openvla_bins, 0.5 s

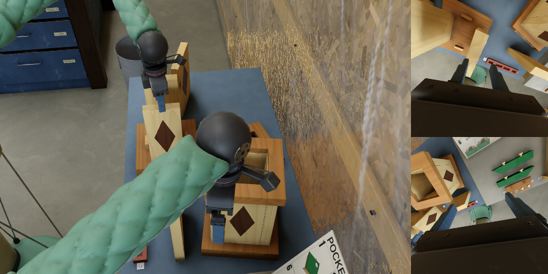R 32 145 770, 2 68 73, -12 73 -68, 110. L -144 -110 1247, 2 68 73, 27 70 -66, 48. Camera 1175, -2 -68 -73

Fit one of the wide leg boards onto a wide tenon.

129 128 129 128 128 128 255 139 176 91 127 78 76 118
